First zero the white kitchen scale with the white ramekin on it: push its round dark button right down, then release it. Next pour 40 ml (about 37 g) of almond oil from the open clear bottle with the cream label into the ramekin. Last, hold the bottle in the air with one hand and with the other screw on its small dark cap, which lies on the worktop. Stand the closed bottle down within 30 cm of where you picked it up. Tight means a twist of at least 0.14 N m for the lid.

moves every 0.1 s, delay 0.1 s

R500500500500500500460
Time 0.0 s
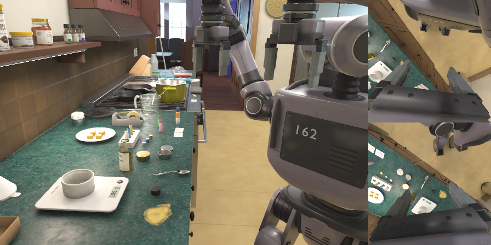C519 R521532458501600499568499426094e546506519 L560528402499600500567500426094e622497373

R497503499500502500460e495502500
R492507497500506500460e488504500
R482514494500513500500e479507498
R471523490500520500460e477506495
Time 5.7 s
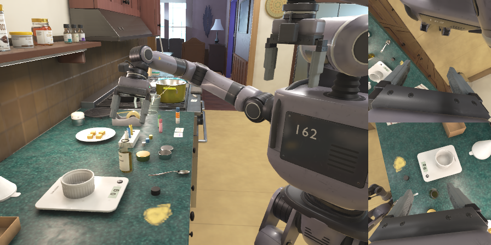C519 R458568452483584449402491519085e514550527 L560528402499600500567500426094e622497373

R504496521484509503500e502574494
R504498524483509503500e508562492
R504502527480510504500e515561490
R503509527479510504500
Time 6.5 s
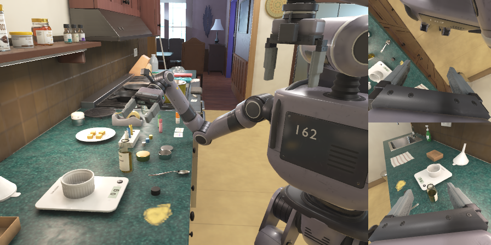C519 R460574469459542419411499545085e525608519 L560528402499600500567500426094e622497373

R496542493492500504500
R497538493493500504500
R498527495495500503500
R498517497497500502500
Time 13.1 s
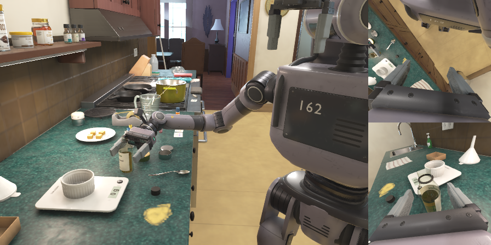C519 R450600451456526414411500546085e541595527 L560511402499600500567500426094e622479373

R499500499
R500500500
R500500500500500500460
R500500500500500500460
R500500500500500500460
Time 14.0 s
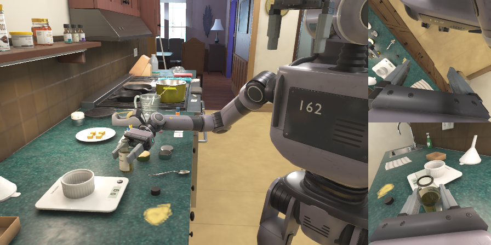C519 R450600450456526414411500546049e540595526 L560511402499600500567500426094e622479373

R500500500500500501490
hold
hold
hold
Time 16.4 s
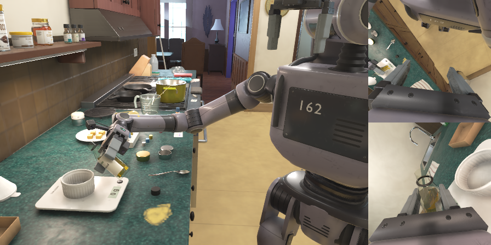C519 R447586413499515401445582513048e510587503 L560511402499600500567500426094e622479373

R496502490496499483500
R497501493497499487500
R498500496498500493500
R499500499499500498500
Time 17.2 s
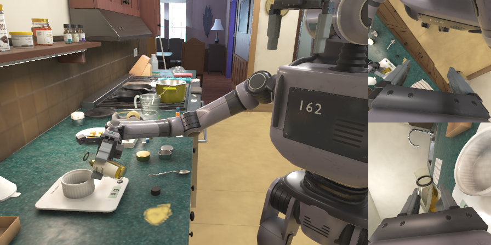C519 R445587409505508400469595506048e508587495 L560511402499600500567500426094e622479373

hold
hold
hold
hold
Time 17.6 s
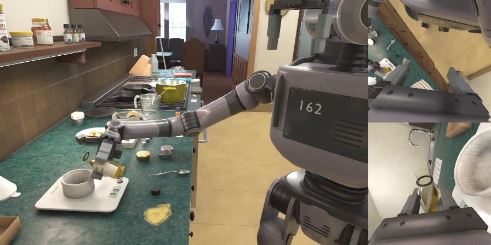C519 R445587409505508400469595506048e508587495 L560511402499600500567500426094e622479373

hold
hold
R500499499499500496500
R500498499498500493500
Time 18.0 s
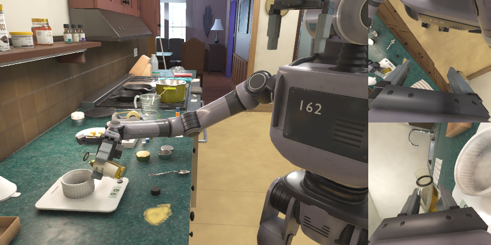C519 R445587409505508400469595506048e508587495 L560511402499600500567500426094e622479373

R500497498498500492500
R501496498498501491500
R501497498498501491500
R500498499498500492500
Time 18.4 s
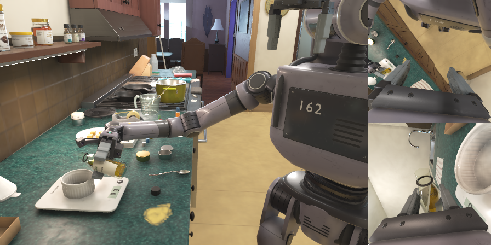C519 R445586408506505400480598504048e507587494 L560511402499600500567500426094e622479373

R500499499498500493500
R500499500499500494500
R500499500499500495500
R499499500499500495500
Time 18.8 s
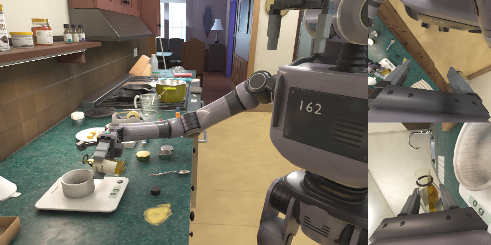C519 R445586408506503400491600502048e507588494 L560511402499600500567500426094e622479373

R500499500499500495500
R500499500499500496500
hold
R500500500499500499500
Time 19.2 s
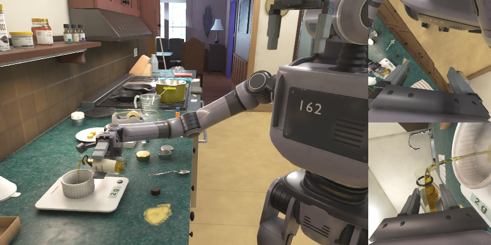C519 R445586408507501400498600501048e507588493 L560511402499600500567500426094e622479373

hold
hold
hold
hold
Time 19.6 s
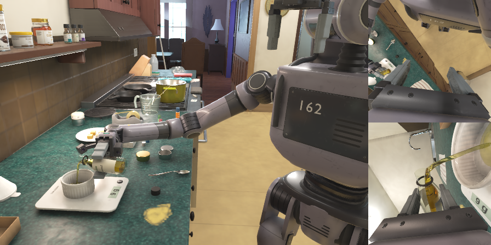C519 R445586408507500400499600500048e507588493 L560511402499600500567500426094e622479373

hold
hold
hold
hold
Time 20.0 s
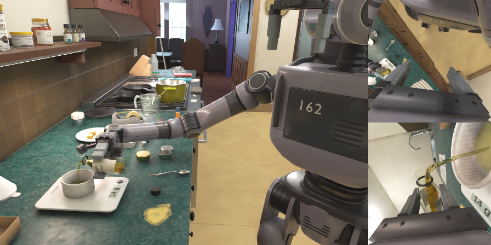C519 R445586408507500400499600500048e507588493 L560511402499600500567500426094e622479373

hold
hold
hold
R500498500500500498500
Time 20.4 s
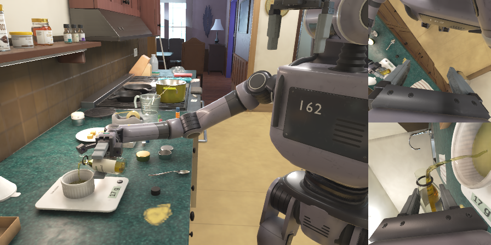C519 R445586408507500400499600500048e507588493 L560511402499600500567500426094e622479373

R500498500500500497500
R500498500
hold
hold
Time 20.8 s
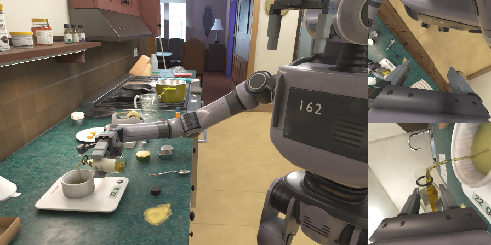C519 R445585408507500400502600500048e507588493 L560511402499600500567500426094e622479373

hold
hold
hold
hold
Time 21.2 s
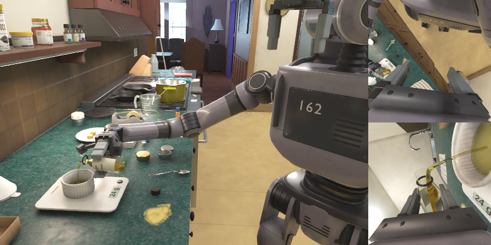C519 R445585408507500400502600500048e507588493 L560511402499600500567500426094e622479373

hold
hold
hold
hold
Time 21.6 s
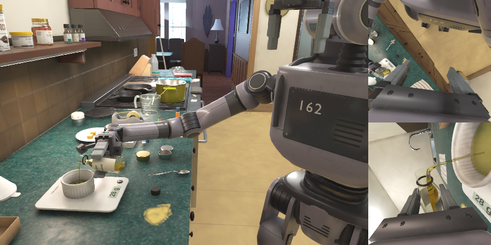C519 R445585408507500400502600500048e507588493 L560511402499600500567500426094e622479373

hold
hold
hold
hold
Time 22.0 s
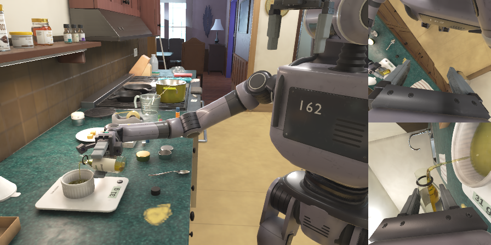C519 R445585408507500400502600500048e507588493 L560511402499600500567500426094e622479373

hold
hold
hold
R500500500501500504500 L497505501503497500500
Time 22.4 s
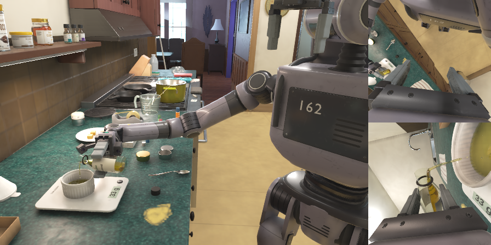C519 R445585408507500400502600500048e507588493 L560511402499600500567500426094e622479373

R500500500502500509500 L494512502506493499500
R500500500503500513500 L489523503510488499500
R500500500503500514500 L485531505514483499500
R500500500503499515500 L482536506517480498500e495508478
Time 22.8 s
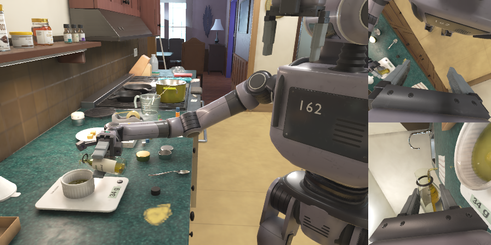C519 R445585408506503400490599502048e507587494 L557516403499600508574506433094e621481370

R499500500504499516500 L480537505518479498500e494509478
R498500501504500517500 L480537506518479499500e494511477
R499499501504500518500 L480537506518479499500e494512477
R502497500504499519500 L479536505518479499500e493513478
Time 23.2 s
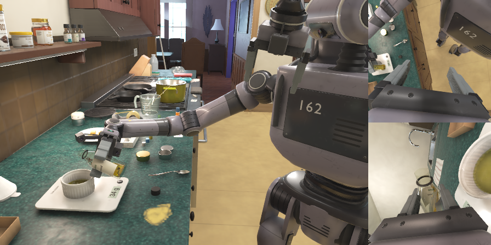C519 R445585408505509401466594507048e507586495 L549532405495594533591518462094e619485360

R505495500504498520500 L479536505518479499500e492515479
R513493499504497523500 L479536504518479499500e492517479
R521490499505496526500 L479536504518479499500e490519479
R526488498505495527500 L478536504518479499500e488522480
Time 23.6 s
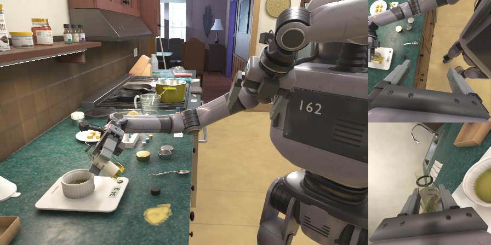C519 R448584408503515401439578511048e508586499 L540548407482582554597522498094e615491351

R528488498504495527500 L478536504518479499500e487525481
R530489498503494527500e510502517 L477536503518479499500
R532491499503493526500e511502516 L477535502518479499500
R536495499503492523500 L478534502518480499500
